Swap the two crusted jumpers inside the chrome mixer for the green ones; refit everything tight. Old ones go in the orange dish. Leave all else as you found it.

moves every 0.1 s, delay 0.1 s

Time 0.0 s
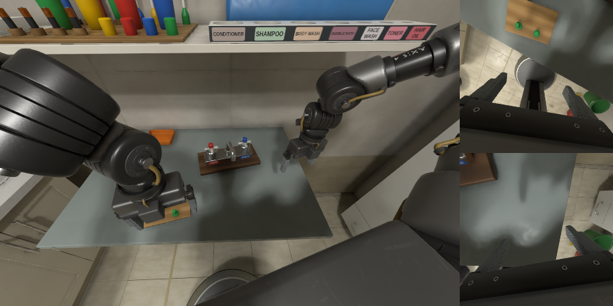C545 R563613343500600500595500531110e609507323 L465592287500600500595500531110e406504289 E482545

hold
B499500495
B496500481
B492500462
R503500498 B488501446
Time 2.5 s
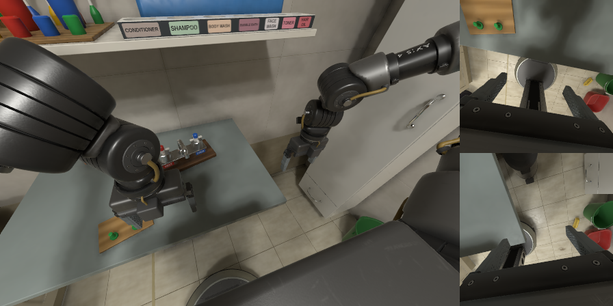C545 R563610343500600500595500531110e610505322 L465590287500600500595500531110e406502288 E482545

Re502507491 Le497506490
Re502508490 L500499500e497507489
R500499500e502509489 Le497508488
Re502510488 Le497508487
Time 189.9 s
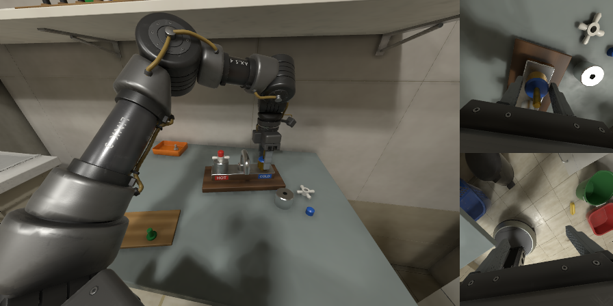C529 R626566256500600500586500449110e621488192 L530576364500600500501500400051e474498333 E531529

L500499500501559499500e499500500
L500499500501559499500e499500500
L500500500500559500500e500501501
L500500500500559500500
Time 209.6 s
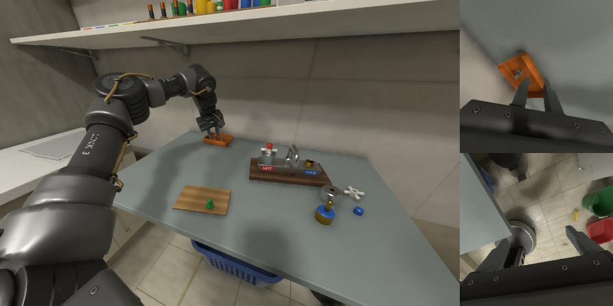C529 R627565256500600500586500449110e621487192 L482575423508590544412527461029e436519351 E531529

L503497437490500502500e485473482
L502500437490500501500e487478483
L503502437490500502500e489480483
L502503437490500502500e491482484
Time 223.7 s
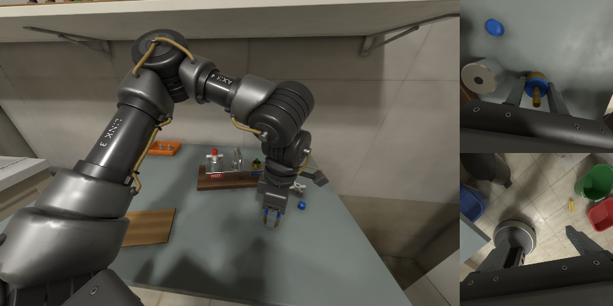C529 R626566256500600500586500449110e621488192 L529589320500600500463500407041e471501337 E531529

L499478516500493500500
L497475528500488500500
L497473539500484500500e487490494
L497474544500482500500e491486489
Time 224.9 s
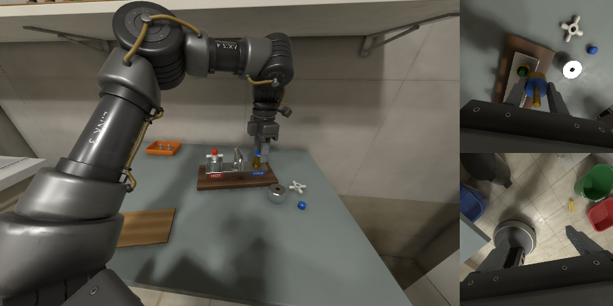C529 R626566256500600500586500449110e621487192 L526567362500600499524499403041e469495332 E531529

L499511511
L500513504
L500509500500500500500
L500504499
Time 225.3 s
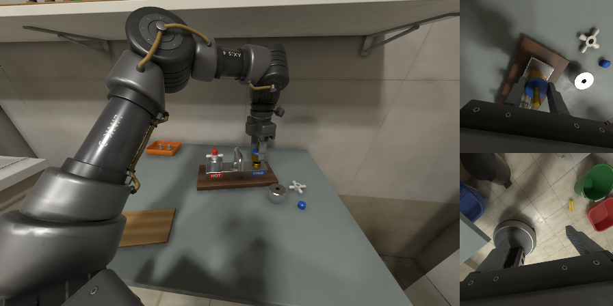C529 R626566256500600500586500449110e621487192 L525571369500600500533500406041e471497333 E531529

hold
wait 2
L500500500
L500501500
L499503500
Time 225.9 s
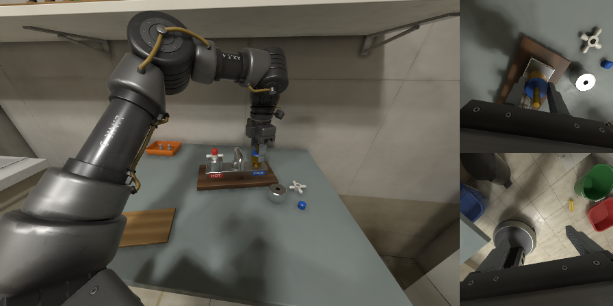C529 R626566256500600500586500449110e621487192 L525572368500600500533500406041e471497334 E531529

L499503499
L500503500
L500503500
L500504500
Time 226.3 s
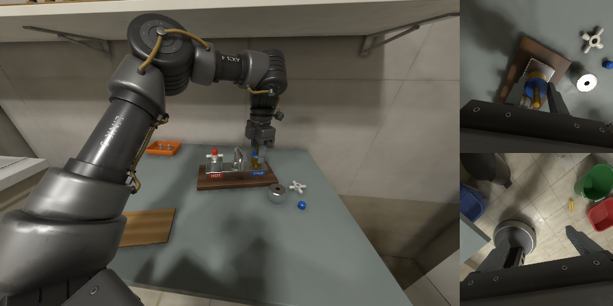C529 R626566256500600500586500449110e621487192 L525573368500600500533500406041e470498334 E531529

L500504499
L500503499
hold
hold
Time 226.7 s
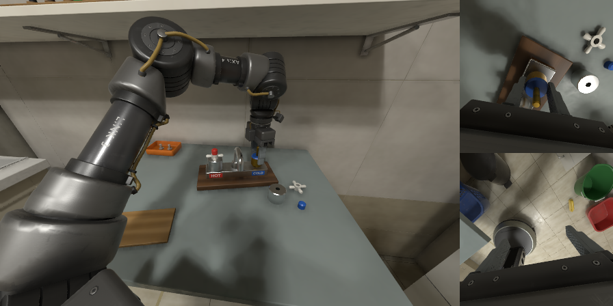C529 R626566256500600500586500449110e621487192 L525575368500600500533500406041e470499335 E531529

L500501500500523500500
L500501500500546500500
L500501500500558500500e500499499
L500501500500559500500
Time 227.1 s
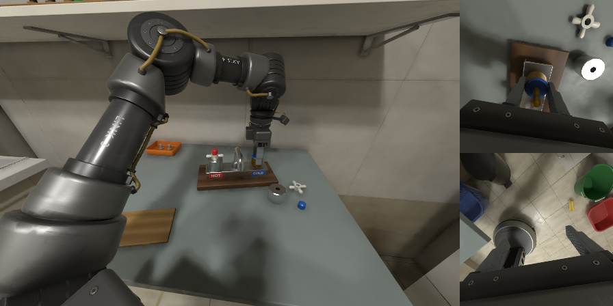C529 R626566256500600500586500449110e621487192 L525575368500600500493500400041e470497334 E531529

L500501500500560500500e499501501
L500501500500559500500e499502502
L500501500500560500500
L500501500500559500500e498501501
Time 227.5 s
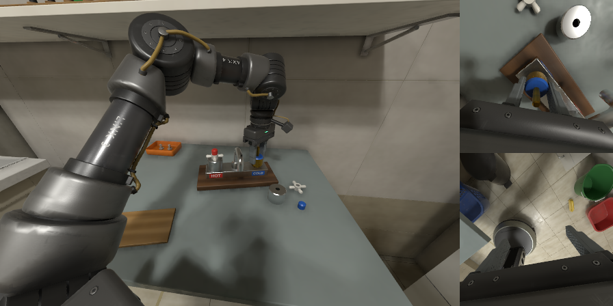C529 R626566256500600500586500449110e621488192 L525575368500600500421500438041e471498334 E531529

L500501500501559499500
L500501500500559499500e497502502
L500501500500559499500e498502502
L500501500500559499500e497502502
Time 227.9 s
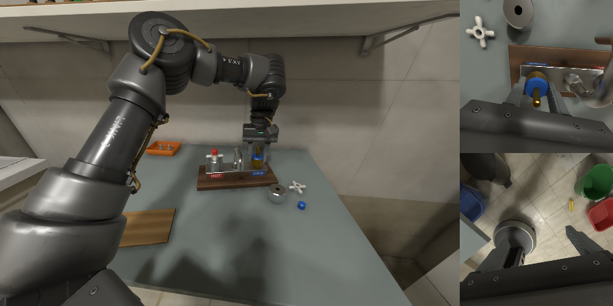C529 R626566256500600500586500449110e621487192 L525575369499600500401500517041e471497334 E531529

L500501500500559499500e497500501
L499501500500559499500e497501502
L499501500500559499500e497502503
L499501500500560499500
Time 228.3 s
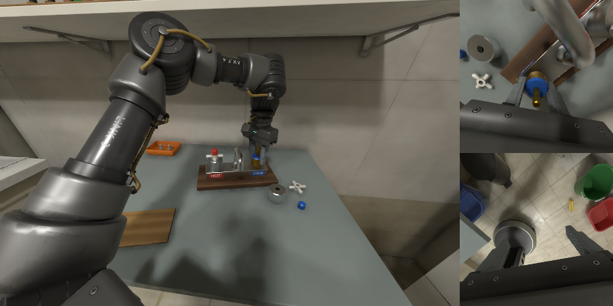C529 R626566256500600500586500449110e621487192 L525575368500600500446500584041e471497334 E531529

L499501500500558499500e498500501
L499501500500559500500e498503503
L499501500500560500500
L499501500500560500500e499500500
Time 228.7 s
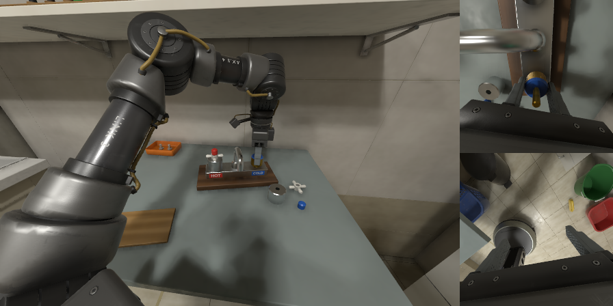C529 R626566256500600500586500449110e621487192 L525575368500600500526500597041e470497334 E531529

L499501500500559500500e498502502
L499501500500555500500
L499501500500536500500
L499501500500511499511
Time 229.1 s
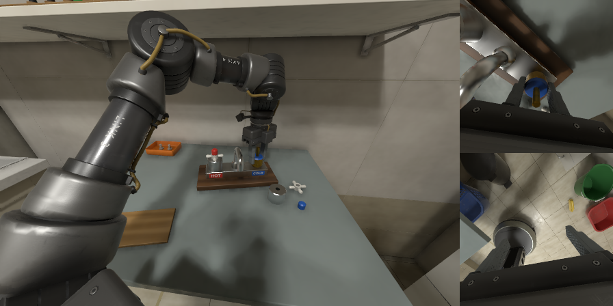C529 R626566256500600500586500449110e621487192 L525575368500600500588500547041e471497333 E531529

L499501500500480500500
L500501500500457500500
L500500500500445500500
L500500500500443500500
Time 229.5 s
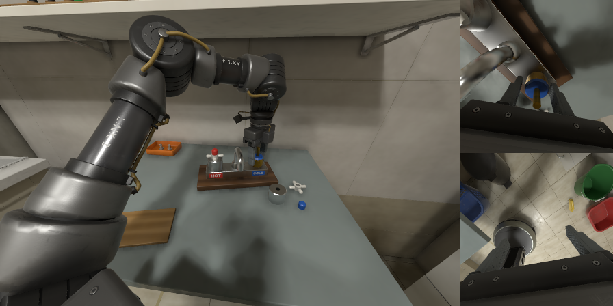C529 R626566256500600500586500449110e621487192 L525575368500600500566500575052e471498335 E531529

L500500500500443500500e499505505
L500500500500444500500e499499499
L500500500500443500500
L500500500500444500500e500500500
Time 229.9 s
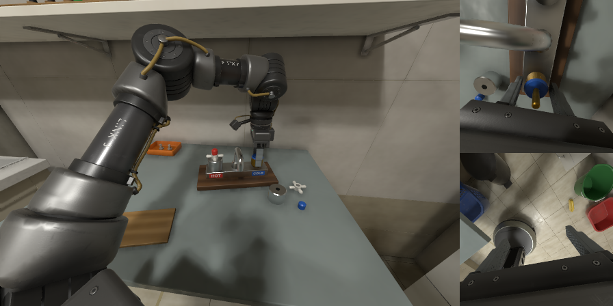C529 R626566256500600500586500449110e621487192 L525575368500600500482500598052e470501337 E531529

L500500500500443500500e500499499
L500500500500443500500e500499499
L500499499500444500500e500500500
L500499500500443500500e500500500
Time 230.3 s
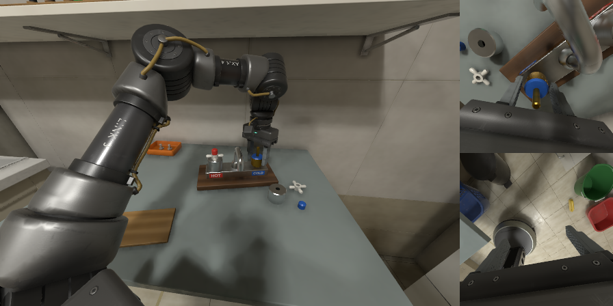C529 R626566256500600500586500449110e621487192 L525575368500600500423500564052e470500337 E531529

L500500500499443500500e500500500
L500500500499443500500e500498498
L499500500500443500500e500499499
L499500500500442500500e500500500
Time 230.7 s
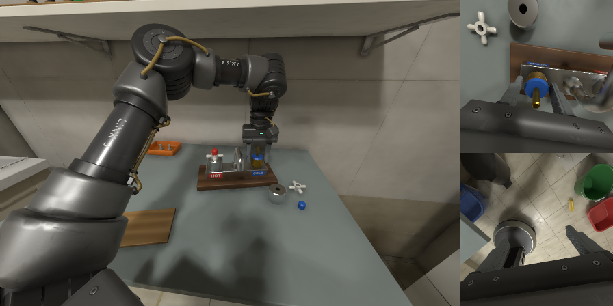C529 R626566256500600500586500449110e621487192 L525575368500600500401500490052e470500337 E531529

L500500500500443500500e500500500
L500500500500443500500e501500501
L500500500500443500500e501500500
L499500500499443500500e500501501
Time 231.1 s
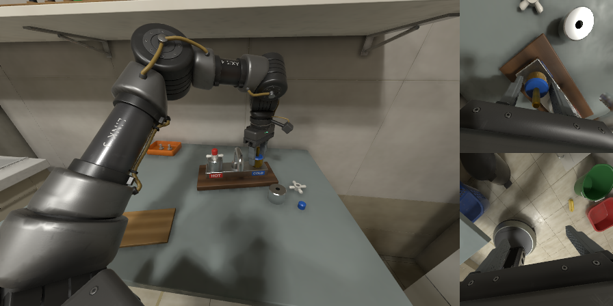C529 R626566256500600500586500449110e621487192 L525575368500600500447500415052e470500337 E531529

L500500500499444500500e500500500
L500500500499444500500e500500500
L500500500500444500500e500501500
L500500500500443500500e500500500
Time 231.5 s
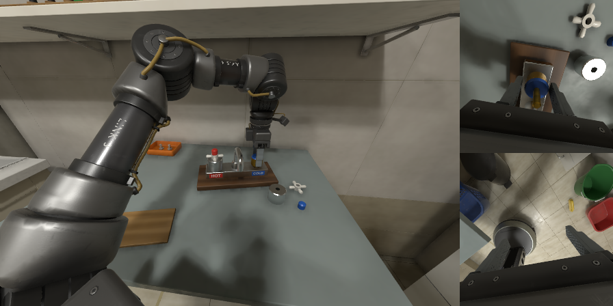C529 R626566256500600500586500449110e621487192 L525576368500600500513500401052e470500337 E531529

L500500500500443500500e500500501
L500500500500443500500e500500500
L500500500499443500500
L500500500499447500500e499504503
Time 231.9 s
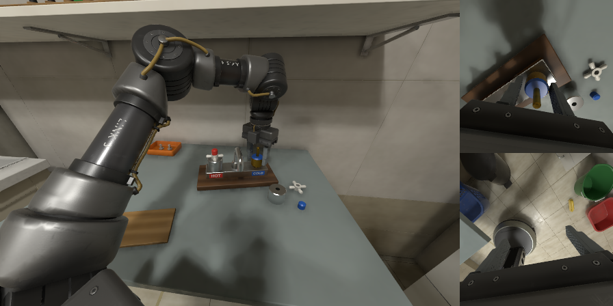C529 R626566256500600500586500449110e621487192 L525576368500600500580500440052e470500337 E531529

L499500500500465500500
L499499499500486500500
L500499499
L500500500500500500476
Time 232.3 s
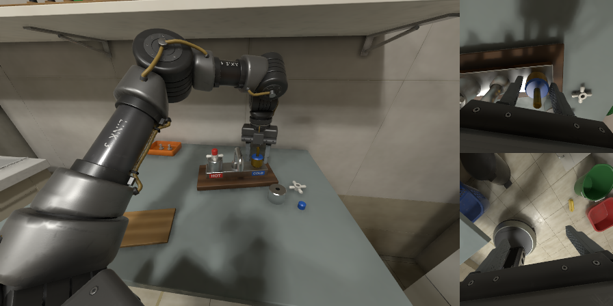C529 R626566256500600500586500449110e621487192 L525575368500600500597500478052e470502338 E531529

hold
L500500500
hold
hold
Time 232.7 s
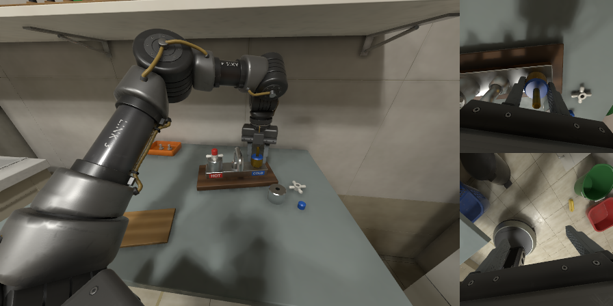C529 R626566256500600500586500449110e621487192 L525576368500600500597500478042e469502338 E531529

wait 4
L499499500
hold
hold
L499499500500523500500
L499499500500547500500e501491492
L499499500500559500500
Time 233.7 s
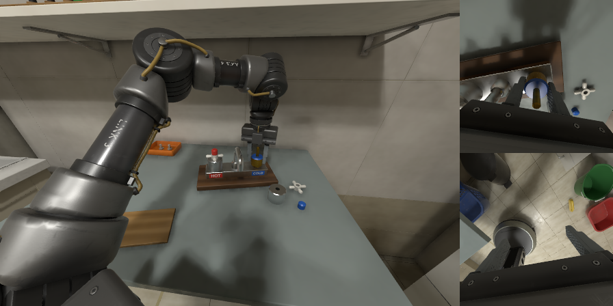C529 R626566256500600500586500449110e621487192 L525576368500600500591500459041e469501338 E531529

L499499500500560500500
L499499500501560500500
L499499500501560500500e499498498
L499499500501559500500
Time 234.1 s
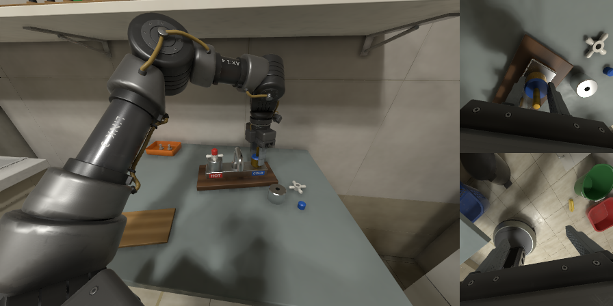C529 R626566256500600500586500449110e621487192 L525576368500600500531500405041e470498334 E531529

L499499500501560500500e500500500
L499499500501560500500e499500501
L499499500501560500500e499502502
L499499500501559499500
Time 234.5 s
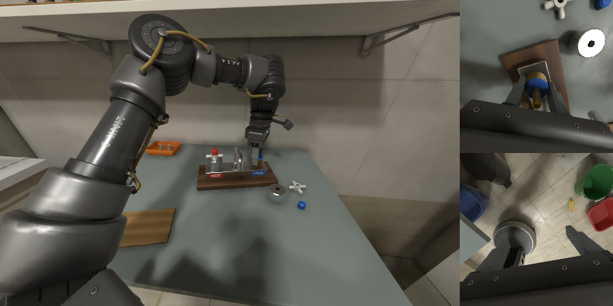C529 R626566256500600500586500449110e621488192 L525576368500600499450499413041e470498334 E531529

L499499500501559499500e498499499
L499499500501559499500e498500501
L499499500501560499500
L499499500501560499500e498499501
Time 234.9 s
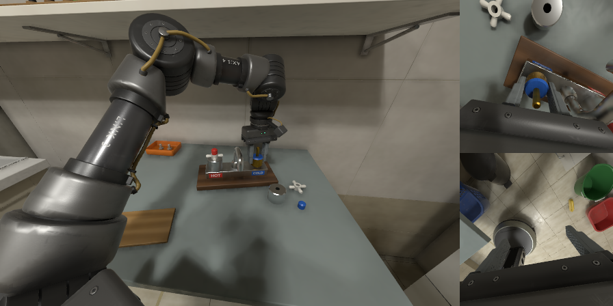C529 R626566256500600500586500449110e621487192 L525576368499600499402499479041e470498334 E531529

L499499500501559499500e497502503
L499499500500559499500e497502502
L499499500500559499500e498500501
L499499500500559499500e497500501
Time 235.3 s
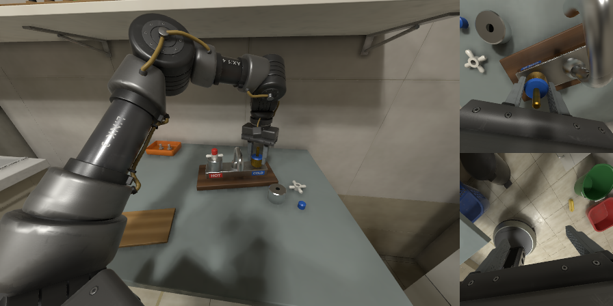C529 R626566256500600500586500449110e621487192 L525576368499600500419499558041e470498334 E531529

L499499500500560499500e498500501
L499499500500560499500e498500501
L499499500500559499500e499499500
L499499500500559500500e499499500
